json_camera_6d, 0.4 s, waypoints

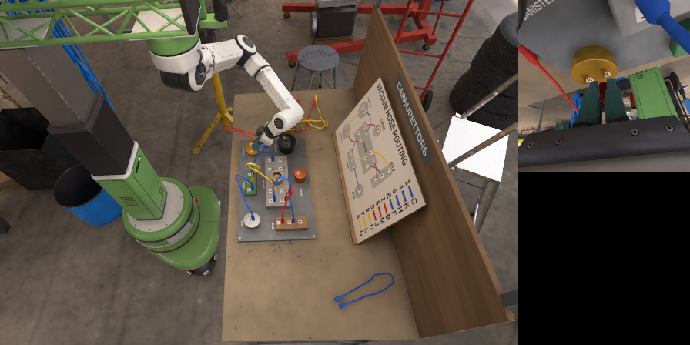R -13 -125 1329, -50 34 79, -25 82 -51, 12. Base. Camera 1125, -7 -55 -84
{"arm": {"position": [-0.013, -0.125, 1.329], "rotation": [0.827, 0.457, 0.329, -0.250, 0.821, -0.513], "gripper": 0.012}, "base": [0.000, 0.000, 0.000]}

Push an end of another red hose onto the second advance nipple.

{"arm": {"position": [-0.013, -0.123, 1.331], "rotation": [0.826, 0.457, 0.329, -0.250, 0.821, -0.513], "gripper": 0.000}, "base": [0.000, 0.000, 0.000]}
